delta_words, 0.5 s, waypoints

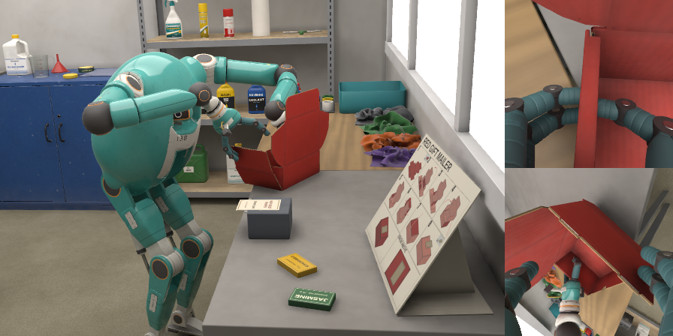R -30 502 1834, 60 75 28, -80 59 10, 109, tips 0 -64 145, 12 63 146, -12 62 146. L 178 644 2027, 51 80 -32, -59 5 -81, 4, tips 0 12 129, 12 -10 129, -12 -9 131. Base. Camera 1463, -1 30 95, 100 4 0

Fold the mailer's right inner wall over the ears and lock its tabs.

R right 16 up 8 away 20 cw 23 tipleft 6 close 1t500500500i500500500m500498501 L right 1 down 14 away 1 tipnear 1 ccw 1 tipright 2 close 4t500483488i500510493m500519488
